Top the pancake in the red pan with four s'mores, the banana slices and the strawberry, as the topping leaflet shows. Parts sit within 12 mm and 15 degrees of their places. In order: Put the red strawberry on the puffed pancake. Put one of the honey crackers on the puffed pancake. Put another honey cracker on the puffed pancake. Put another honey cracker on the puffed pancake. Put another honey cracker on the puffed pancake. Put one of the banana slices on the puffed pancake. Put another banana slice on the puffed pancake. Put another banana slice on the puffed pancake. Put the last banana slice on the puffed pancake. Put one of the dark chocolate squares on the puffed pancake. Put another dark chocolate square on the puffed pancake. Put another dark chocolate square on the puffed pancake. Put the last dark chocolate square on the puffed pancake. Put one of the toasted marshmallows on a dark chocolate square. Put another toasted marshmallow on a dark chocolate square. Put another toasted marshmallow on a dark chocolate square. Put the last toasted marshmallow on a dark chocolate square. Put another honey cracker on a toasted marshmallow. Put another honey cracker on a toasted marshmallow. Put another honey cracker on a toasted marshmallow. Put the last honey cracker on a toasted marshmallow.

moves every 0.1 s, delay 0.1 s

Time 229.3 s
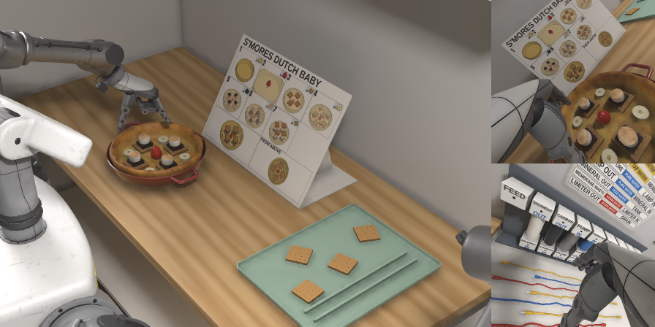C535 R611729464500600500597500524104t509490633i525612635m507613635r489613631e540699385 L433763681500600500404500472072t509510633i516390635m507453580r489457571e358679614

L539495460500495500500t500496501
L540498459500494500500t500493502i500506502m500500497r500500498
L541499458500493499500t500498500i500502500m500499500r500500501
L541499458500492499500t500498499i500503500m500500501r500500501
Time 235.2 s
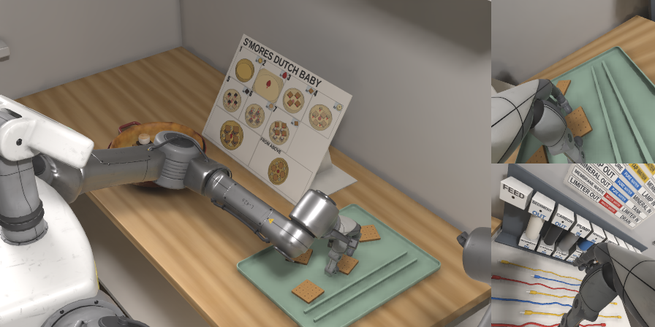C535 R611729463500600500597500524104t509490633i525612635m507613635r489613631e540699385 L551786570500600500443500418028t514480625i516419624m507453577r489457569e459732594

L498492500t500497498m500500497r500500497
L499488501m500500497r500499498
L499486501r500499498
L499485500t500496499
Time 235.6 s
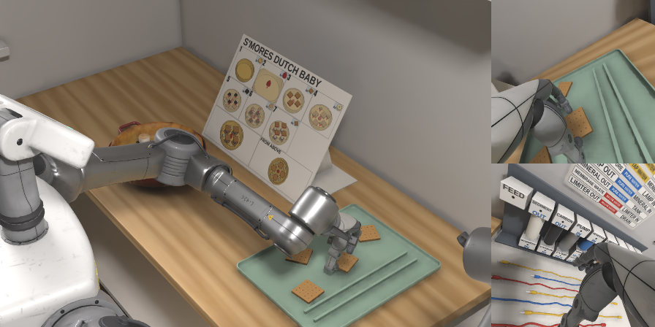C535 R611729463500600500597500524104t509490633i525612635m507613635r489613631e540699385 L551783570500600500443500418028t514481624i517420623m507453573r489456565e459731595

L499486500r500499499
L499491500
hold
hold
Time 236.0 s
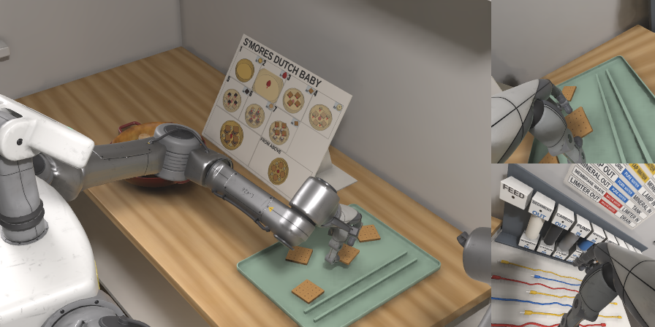C535 R611729463500600500597500524104t509490633i525612635m507613635r489613631e540699385 L551778570500600500443500418028t514481623i517420623m507453572r489455564e459728595

L498490500
L497479502
L491468509e497482510
L484464518
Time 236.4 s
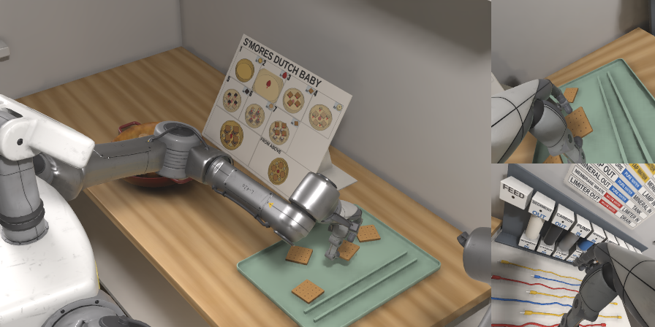C535 R611729463499600500597500524104t509490633i525612635m507613635r489613631e540699385 L551774570500600500443500418028t514481623i517420623m507453572r489455564e459727596

L475470529500498500500
L468481536500497500500
L464491540499496501500e466493526
L463495542499495501500e463493525
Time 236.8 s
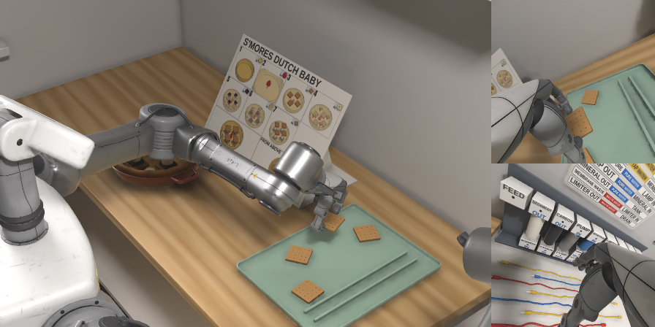C535 R611729463500600500597500524104t509490633i525612635m507613635r489613631e540699385 L539762582501600500446501416028t514481623i517420623m507453572r489455564e446720608

L463498542500494501500e461495523
L463499541500494500500e461497520
L463500541500494500500e461495518
L463499541500494501500
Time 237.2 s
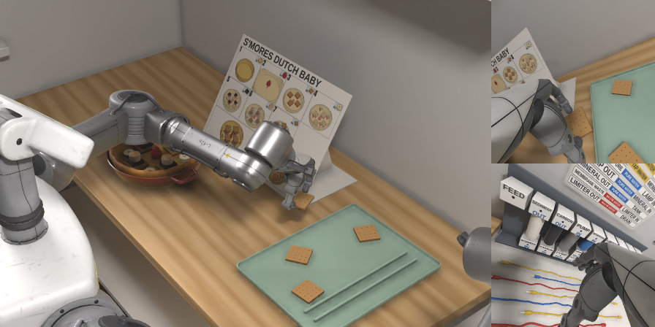C535 R611729463500600500597500524104t509490633i525612635m507613635r489613631e540699385 L526761598501600500452500412028t514481623i517420623m507453572r489455564e433718616

L464499541500495501500
L464499541500495500500
L463500541500494500500
L463500540500494501500e462486508
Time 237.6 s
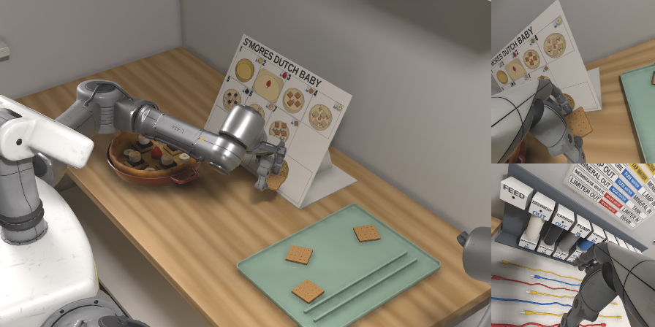C535 R611729463500600500597500524104t509490633i525612635m507613635r489613631e540699385 L511761615500600500459500409028t514481623i517420623m507453572r489455564e414715622

L464499540501494501500
L464498541501494500500
L464499540500495500500
L464499540500495500500
